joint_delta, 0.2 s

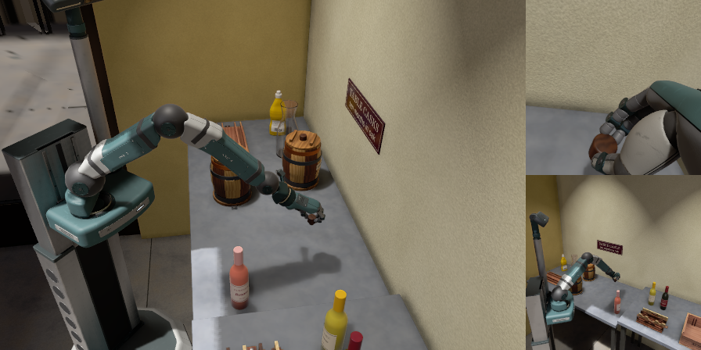R joints -36 49 86 -3 30, 623 445 167, 2 39 -92, 97 21 11, 20, tips 15 28 124, 24 64 125, 6 63 125. Torso joints 733. Base. Camera 1109 -609 1169, -44 68 -58, 83 55 1

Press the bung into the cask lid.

R462425584497500485t503529488i497484494m499484493 B500500500
